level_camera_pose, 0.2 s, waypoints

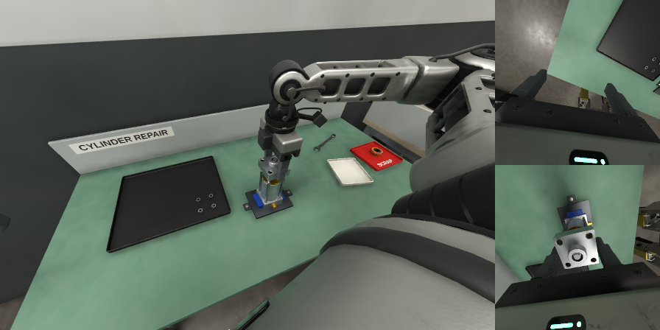R 70 312 310, 0 100 0, 35 0 -94, 64. L -409 224 77, 0 100 0, 84 0 54, 110. Base. Head -33 45. Camera 476, 0 71 71, 100 0 0
R518578328500600500535500406064 L398556269500600500584500554110 B500500500 E500500

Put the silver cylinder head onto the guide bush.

R518579328500600500534500406054 E501500
